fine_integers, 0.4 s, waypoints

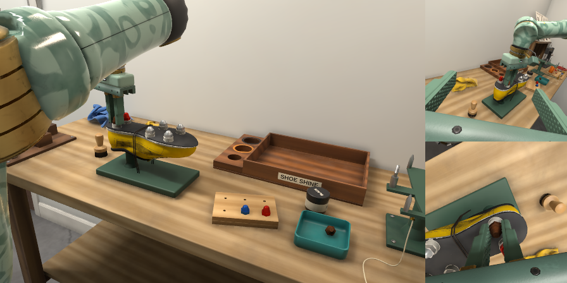R 506 94 917, 1 1 -100, 4 100 1, 17. L 348 336 1055, 75 -65 -7, -65 -76 -1, 110. Base. Camera -1 -551 1189, 76 52 -38, 57 -82 3
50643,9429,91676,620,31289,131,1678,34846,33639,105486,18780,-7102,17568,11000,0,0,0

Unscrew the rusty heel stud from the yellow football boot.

50685,9453,91704,-1291,31235,50,0,34823,33642,105474,18776,-7104,17573,11000,40,90,8
